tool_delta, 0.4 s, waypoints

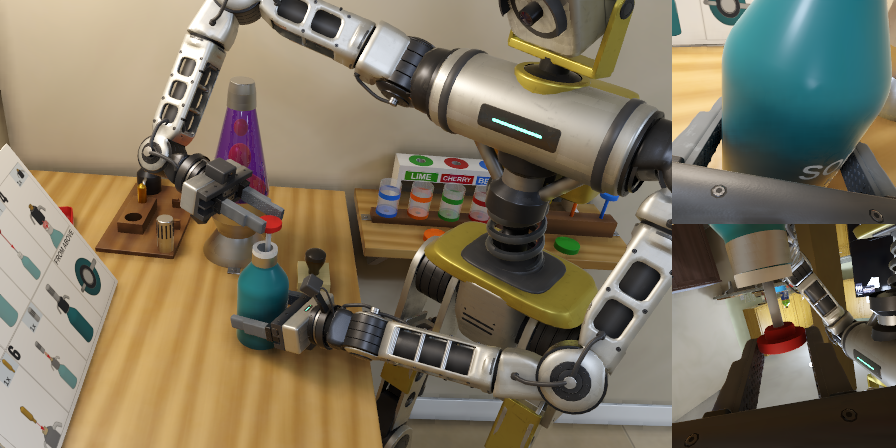R -50 498 819, 85 16 -50, 51 0 86, 36. L -59 676 826, -84 23 49, 51 0 86, 82. Base. Camera 728, 6 52 85, 99 -11 0

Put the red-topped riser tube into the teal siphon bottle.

R517499503500501500491 L501500500500500500488 B500500500
